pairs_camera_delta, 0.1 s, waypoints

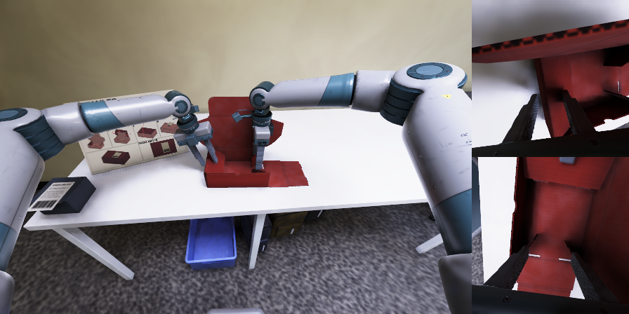R 86 7 692, 1 76 65, -1 -65 76, 81. L -110 17 700, 28 71 65, 96 -21 -18, 45. Base. Head -1 41. Camera 546, 0 -76 -65

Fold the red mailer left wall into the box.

R: position x=+0 y=+8 z=+8 rotation rx=+0.2 ry=+0.0 rz=+0.8 | L: position x=+9 y=+25 z=+15 rotation rx=+14.3 ry=-10.6 rz=+8.8 grip=-1 | base forward=+0 left=+0 turn_left=+0.0
